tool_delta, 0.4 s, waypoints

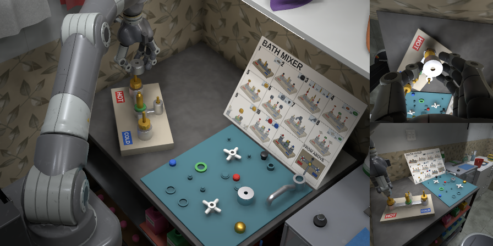R -158 1177 1461, 0 100 0, 75 0 66, 42, tips 0 -31 175, 30 25 177, 0 35 179, -30 25 177. Base. Camera 1343, 0 71 71, 100 0 0

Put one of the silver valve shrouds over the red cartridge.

R504501513500501500485t500507498i500500500m500488497r500501500 B500500500
